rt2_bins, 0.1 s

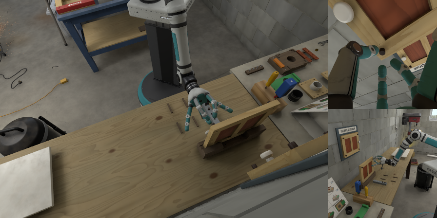R 643 540 266, 73 69 2, -1 -2 100, 32, tips 0 -24 147, 115 -37 127, 14 20 146, -14 19 146, -98 -32 141. Base. Camera 994 539 906, -43 -26 -86, -41 91 -7

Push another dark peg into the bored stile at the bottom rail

0 126 130 124 130 143 129 202 128 128 128 128 128 128 128 128 128 128 128 128 129 129 128 128 128 128
